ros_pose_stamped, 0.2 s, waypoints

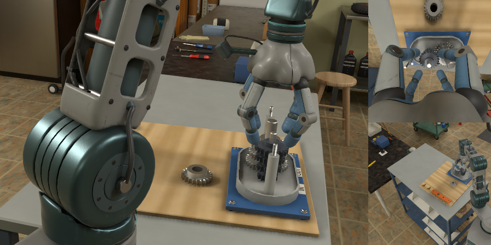R 506 -298 130, 0 0 -100, 68 -73 0, 64, tips 0 -43 158, 40 0 157, 0 40 157, -41 0 157. Base. Camera -221 -210 436, 92 8 -39, 11 -99 5
pose: {position: {x: 0.5058, y: -0.2984, z: 0.1297}, orientation: {x: 0.930, y: 0.368, z: -0.002, w: 0.000}}
gripper: {position: 0.0642}
thumb: {thumb_x: 0.0000, thumb_y: -0.0430, thumb_z: 0.1576}
index: {index_x: 0.0401, index_y: 0.0000, index_z: 0.1570}
middle: {middle_x: 0.0000, middle_y: 0.0402, middle_z: 0.1569}
ring: {ring_x: -0.0405, ring_y: 0.0000, ring_z: 0.1568}
base: {forward: 0.0000, left: 0.0000, turn_left: 0.000}

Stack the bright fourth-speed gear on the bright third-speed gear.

pose: {position: {x: 0.5087, y: -0.2699, z: 0.1576}, orientation: {x: 0.930, y: 0.368, z: -0.002, w: 0.000}}
gripper: {position: 0.0724}
thumb: {thumb_x: 0.0000, thumb_y: -0.0454, thumb_z: 0.1571}
index: {index_x: 0.0459, index_y: 0.0000, index_z: 0.1577}
middle: {middle_x: 0.0000, middle_y: 0.0459, middle_z: 0.1575}
ring: {ring_x: -0.0463, ring_y: 0.0000, ring_z: 0.1575}
